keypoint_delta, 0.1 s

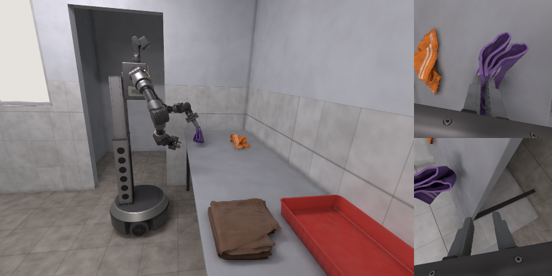R -216 582 1604, 41 46 79, -22 89 -41, 30. L -72 456 1776, 53 84 -9, -83 54 14, 9. Base. Camera 638, 1 30 95, 100 -4 0

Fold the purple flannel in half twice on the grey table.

R500500500 L504493503519490497509492498 B500500500
